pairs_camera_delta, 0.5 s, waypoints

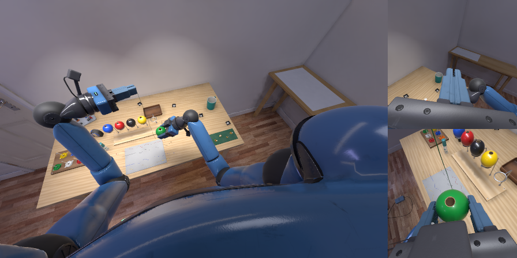R -182 16 734, -75 31 58, 5 -85 52, 59. L -224 -142 468, 74 -46 49, 66 64 -40, 2. Base. Camera 1704, 0 -53 -85

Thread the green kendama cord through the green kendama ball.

R: position x=+24 y=+45 z=+71 rotation rx=-0.1 ry=+0.0 rz=+0.0 grip=-10 | L: position x=+0 y=+0 z=+0 grip=-2 | base forward=+0 left=+0 turn_left=+0.0
